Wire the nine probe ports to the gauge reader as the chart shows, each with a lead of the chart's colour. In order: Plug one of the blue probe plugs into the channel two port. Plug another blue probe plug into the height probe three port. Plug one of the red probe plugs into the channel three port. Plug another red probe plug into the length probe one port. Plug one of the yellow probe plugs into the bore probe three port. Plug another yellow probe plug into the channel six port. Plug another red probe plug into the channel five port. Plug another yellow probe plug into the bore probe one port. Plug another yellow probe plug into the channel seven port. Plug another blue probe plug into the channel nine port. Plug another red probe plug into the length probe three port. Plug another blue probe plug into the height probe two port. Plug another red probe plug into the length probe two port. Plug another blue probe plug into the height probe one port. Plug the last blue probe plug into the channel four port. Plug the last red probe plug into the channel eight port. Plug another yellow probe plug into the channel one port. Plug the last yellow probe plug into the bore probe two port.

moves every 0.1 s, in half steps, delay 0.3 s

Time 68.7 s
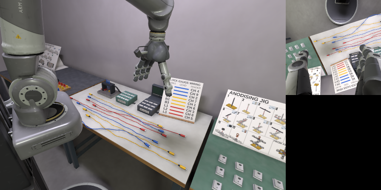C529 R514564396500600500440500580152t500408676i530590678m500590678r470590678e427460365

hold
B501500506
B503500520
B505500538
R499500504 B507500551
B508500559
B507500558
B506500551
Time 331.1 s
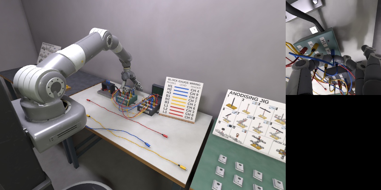C529 R481645530514598487583495556005t500484659i530595676m500512661r470594676e447531455

Rt500519486
Rt500521486m500469477
hold
R500498497t500515490i500508497m500478484r500508496
R500500497t500503495i500520489m500495494r500520489
Rt500494498i500522487m500508498r500524486
Rt500492500i500518488m500511499r500520487
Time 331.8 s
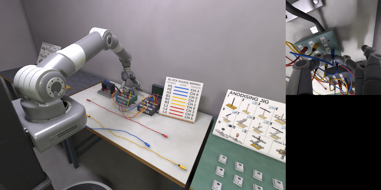C529 R481645530514598487583496556004t500484660i530595676m500511661r470595676e447531455

Rt500491500i500513490m500511500r500512490
R500496500t500496500m500505501
R500478500r500504496
R500454500500502500500
R495436497500512500500r500505496
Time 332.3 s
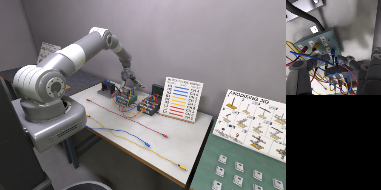C529 R481645529514598487583496556022t500477658i530622659m500522660r470621660e447530455

R486434493497528500500r500505496e493470492
R471448488496548498500e489482499
R456468482493564498500r500501499
R445482476492570499500r500501499
R441488477492572499500
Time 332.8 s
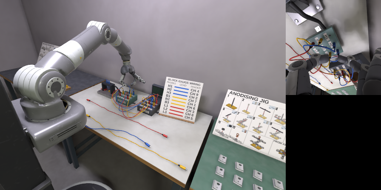C529 R478631528512598484590496543023t500476658i530624657m500522660r470624658e446523453

R438492474493572501500
R435496474493570501500
R434498472491570502500
R433502471493572504500
R433504473494572505500
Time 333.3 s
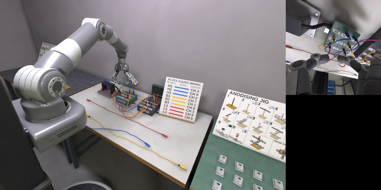C529 R460626521497596473595495470022t500476658i530624657m500522660r470623658e439518453

R431506472495570504500
R430508473497570505500
R428508475497572505500
R428510475497572508500
R427514476498570507500e489456475
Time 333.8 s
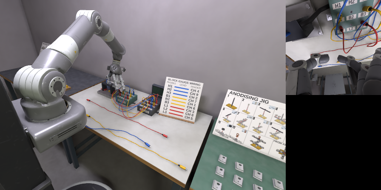C529 R440628514475594478555495416022t500476658i530624657m500522660r470623658e435509449

R425518477498570507500
R424520478501570507500
R423526484501568507500
R426530490501564507500
R436534499501554504500
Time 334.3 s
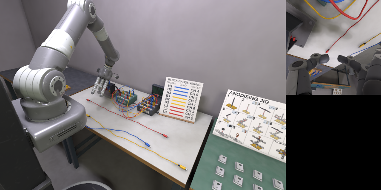C529 R419632508461592500489495401022t500476658i530624657m500522660r470623658e430497442

R446536507503542503500
R461534513501522502500
R474526512500506500500
R487514509
R494504502
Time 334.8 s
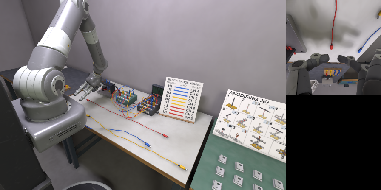C529 R403642509462591518447494415022t500476658i530624657m500522660r470623658e424496443

hold
R502500499
hold
hold
hold
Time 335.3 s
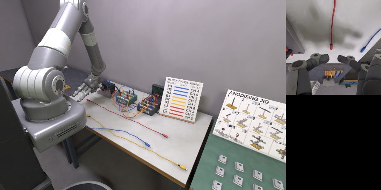C529 R401644510462591518447495415022t500476658i530624657m500522660r470623658e424498444

R494520505503500510500
R488540510507502520500
R488552513508502528500
R486552512510502531500
R489550509511504528500e604582511
R492546507508504525500
R497536503506502516500
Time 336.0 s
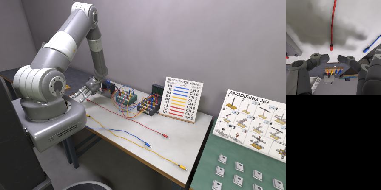C529 R398652512449583522447490415022t500476658i530624657m500522660r470623658e441511449

R498526501
R500514500
hold
hold
hold
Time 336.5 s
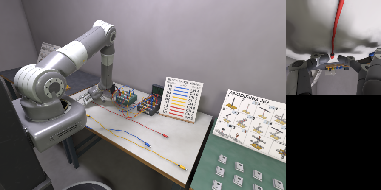C529 R397662514438573527447487416022t500476658i530624657m500522660r470623658e453524450

Rt500505500m500495500
hold
Rm500495500
Rt500503500m500495500
Rt500503500m500495500
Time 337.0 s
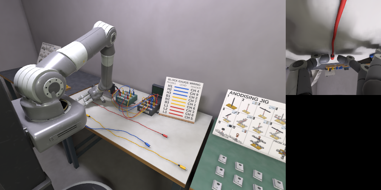C529 R397662514438573528447487416018t500478658i530624657m500520660r470623658e453524450

Rt500503500m500495500
Rt500504500m500495500
Rt500504500m500495500
Rt500501499m500496498r500501499
Rt500506496i500497502m500489493r500498501
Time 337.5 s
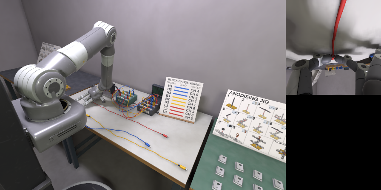C529 R397662514438573528447487416006t500483658i530624657m500512661r470623658e453524450

Rt500510492i500493506m500482487r500495504
Rt500512492i500493506m500480486r500492506
Rt500514491i500492506m500478486r500494505
Ri500492506r500496503
R504490499i500492506r500498501
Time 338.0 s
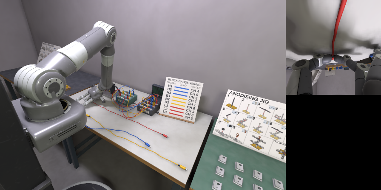C529 R397662513438573528447487416005t500483658i530620661m500511660r470614666e453524450

R509472498502496499500t500514491i500492506m500479486
R519452494500486497500i500492505r500498501
R530434492498470494500i500493504r500495503
R543428495498456491500i500494504r500494503
R554434499497444490500i500493504r500495503
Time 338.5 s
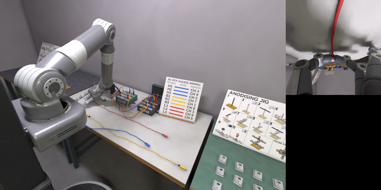C529 R398658513437574526450487415005t500483659i530611668m500511661r470608670e452521449

R561444500495440488500r500496502
R562452502497440487500i500498501r500495502
R559458502500440484500i500498501r500497502
R561464503501440483500i500498501r500496502
R559468505501440483500
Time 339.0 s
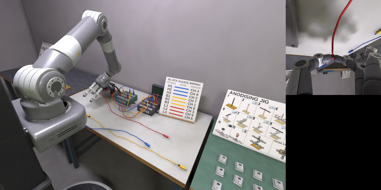C529 R411641511440580496492488401005t500483659i530600674m500511661r470602673e443512449

R556472504504440483500r500499500
R554474504507440484500i500499500r500499500
R555476503510440484500
R552480503514442483500i500498500r500498501
R552482503516442481500i500497501
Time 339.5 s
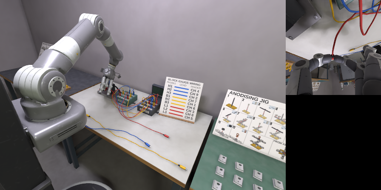C529 R428632511463588470544489411005t500483659i530599675m500511661r470597676e438515452

R551482501517444483500e490462482
R549484502521444485500e498454473
R549488502525446486500
R545488501526446488500
R543488500531448490500
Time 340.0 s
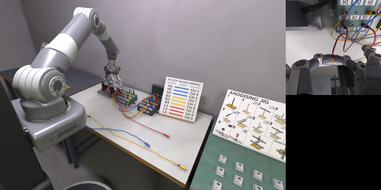C529 R443627512494596472583489445005t500483659i530595676m500511661r470595676e434509450

R544492499533450493500
R544494499534452497500
R541496499537454500500
R536498499538456502500
R530500498536462506500e562478450
